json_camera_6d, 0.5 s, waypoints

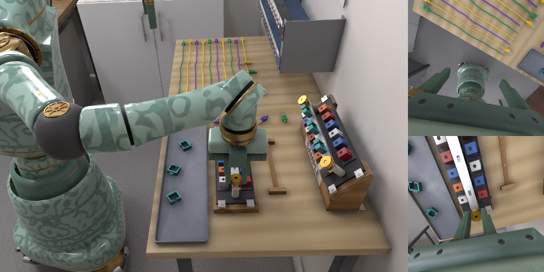R 69 88 707, 4 75 67, 100 1 -7, 23. L -167 -368 1018, 4 74 67, 27 63 -72, 110. Camera 625, -4 -74 -67
{"right": {"position": [0.069, 0.088, 0.707], "rotation": [0.054, -0.667, 0.743, 0.998, 0.008, -0.066], "gripper": 0.023}, "left": {"position": [-0.167, -0.368, 1.018], "rotation": [0.961, -0.211, 0.177, 0.272, 0.633, -0.724], "gripper": 0.110}}

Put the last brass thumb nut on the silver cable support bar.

{"right": {"position": [0.070, 0.089, 0.707], "rotation": [0.054, -0.667, 0.744, 0.998, 0.009, -0.065], "gripper": 0.038}, "left": {"position": [-0.167, -0.368, 1.018], "rotation": [0.961, -0.211, 0.177, 0.273, 0.633, -0.724], "gripper": 0.110}}
